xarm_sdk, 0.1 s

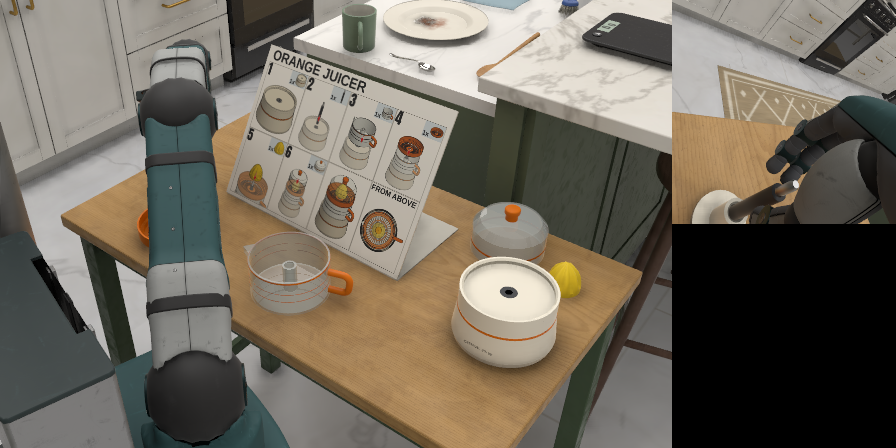R 379 665 109, 0 0 -100, 45 89 0, 28, tips 15 25 124, 24 68 125, 6 68 125. Base. Camera -156 -589 879, 46 66 -59, 82 -58 -1
arm.set_servo_cartesian([379.3, 665.3, 108.7, 179.9, 0.1, 153.3])
arm.set_gripper_position(248)
arm.move_thumb(15.2, 25.2, 124.4)
arm.move_index(23.7, 68.3, 125.4)
arm.move_middle(6.1, 67.9, 125.4)
base.move(0.0, 0.0, 0.0)

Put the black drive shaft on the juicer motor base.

arm.set_servo_cartesian([379.4, 664.8, 91.4, 179.9, 0.1, 153.3])
arm.set_gripper_position(249)
arm.move_thumb(15.2, 24.6, 124.5)
arm.move_index(23.8, 67.9, 125.5)
arm.move_middle(6.1, 68.1, 125.5)
base.move(0.1, 0.0, 0.0)
